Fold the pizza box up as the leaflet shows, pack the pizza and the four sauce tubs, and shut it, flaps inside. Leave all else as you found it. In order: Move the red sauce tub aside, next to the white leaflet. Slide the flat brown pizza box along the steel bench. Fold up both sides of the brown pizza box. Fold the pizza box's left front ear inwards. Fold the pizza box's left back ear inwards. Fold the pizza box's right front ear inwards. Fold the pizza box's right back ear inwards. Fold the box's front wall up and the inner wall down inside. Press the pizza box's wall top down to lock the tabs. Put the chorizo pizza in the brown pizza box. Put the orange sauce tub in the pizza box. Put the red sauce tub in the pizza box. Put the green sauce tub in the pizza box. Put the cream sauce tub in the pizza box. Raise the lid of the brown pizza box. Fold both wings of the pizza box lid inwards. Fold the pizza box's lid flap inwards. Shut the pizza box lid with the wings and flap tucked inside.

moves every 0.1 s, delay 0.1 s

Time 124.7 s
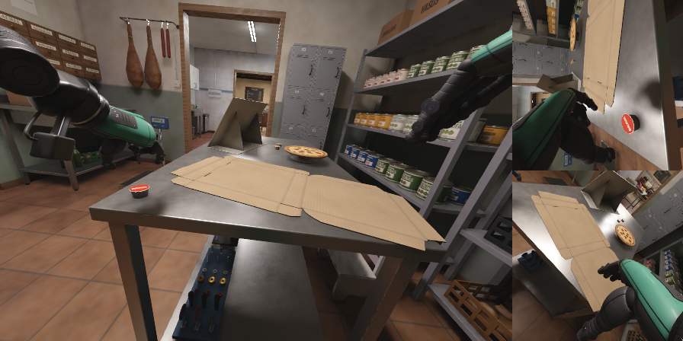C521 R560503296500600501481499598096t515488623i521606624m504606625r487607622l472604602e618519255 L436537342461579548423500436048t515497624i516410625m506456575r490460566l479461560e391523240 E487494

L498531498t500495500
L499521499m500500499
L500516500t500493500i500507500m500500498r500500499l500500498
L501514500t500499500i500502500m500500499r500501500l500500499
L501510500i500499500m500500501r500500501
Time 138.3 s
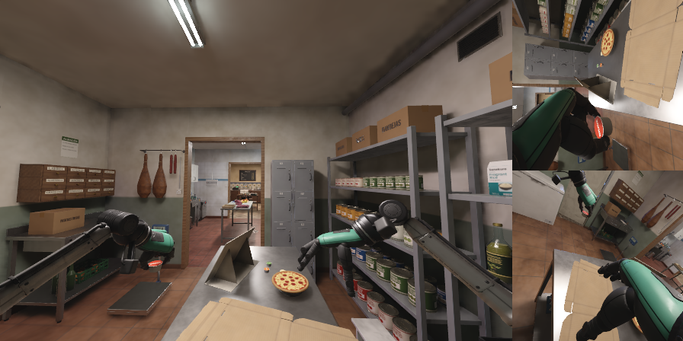C497 R542558360476597505419477554096t515488623i521606624m504606625r487607622l472604602e605570290 L422566388459579546425500434019t515478624i515431625m506455563r490457556l478458551e403558277 E487494

B503523482
B503527479
B504530476
B504533473
B505537470
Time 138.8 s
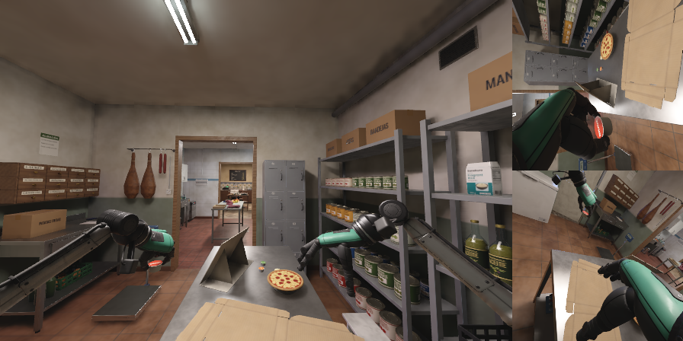C497 R542558360476597505419477554096t515488623i521606624m504606625r487607622l472604602e606570290 L422566388459579546425500434019t515478624i515431625m506455563r490457556l478458551e404558277 E487494

B505541467
B506545464
B506548461
B507551459
B507553457
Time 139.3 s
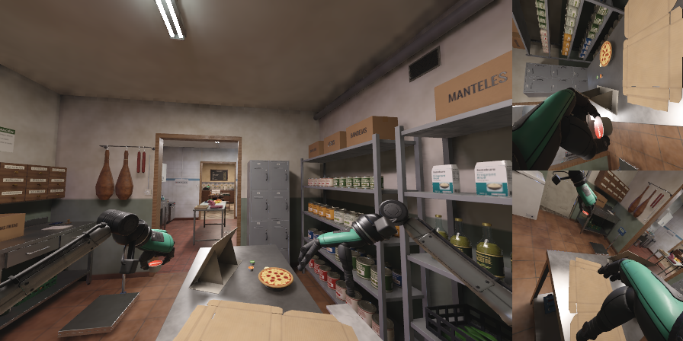C497 R542558360476597505419477554096t515488623i521606624m504606625r487607622l472604602e606570290 L422566388459579546425500434019t515478624i515431625m506455563r490457556l478458551e404558278 E487494

B508556454
B509559452
B509562450
B509565448
B510567446
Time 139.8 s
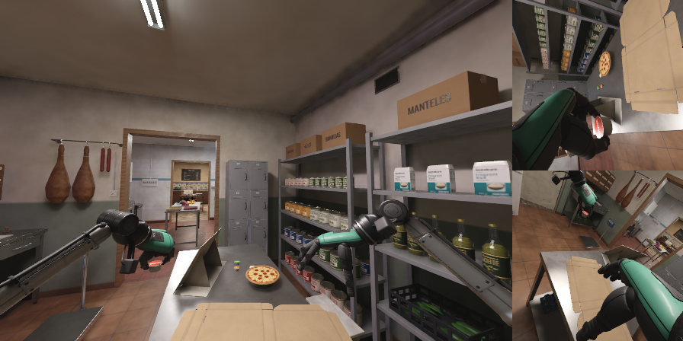C497 R542558360476597505419477554096t515488623i521606624m504606625r487607622l472604602e605570290 L422566388459579546425500434019t515478624i515431625m506455563r490457556l478458551e403558278 E487494

B511569444
B511570443
B511572442
B511573441
B512575439
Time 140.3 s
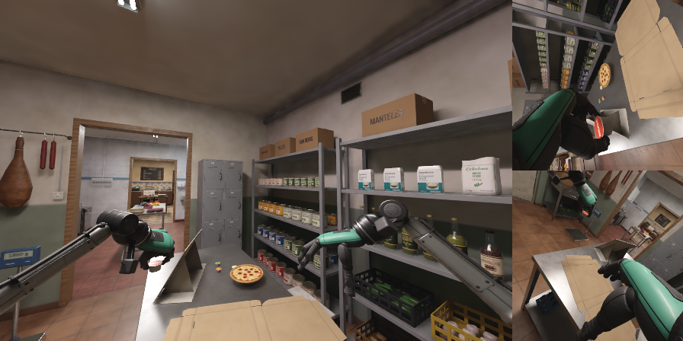C497 R542558360476597505419477554096t515488623i521606624m504606625r487607622l472604602e606570290 L422566388459579546425500434019t515478624i515431625m506455563r490457556l478458551e404558278 E487494

B512576438
B512577437
B512578437
B512578437
B513579437
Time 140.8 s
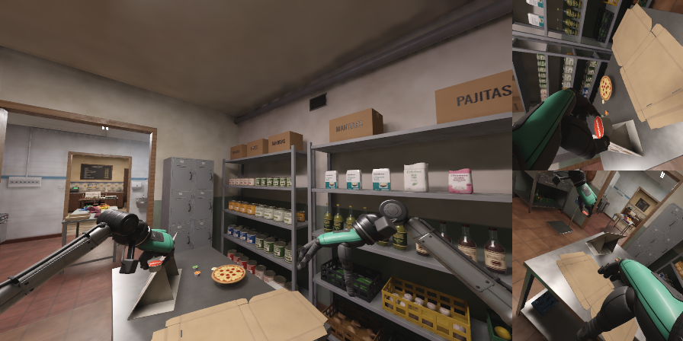C497 R542558360476597505419477554096t515488623i521606624m504606625r487607622l472604602e606570290 L422566388459579546425500434019t515478624i515431625m506455563r490457556l478458551e404558278 E487494

B513578436
B513579436
B512578436
B512578437
B512577438
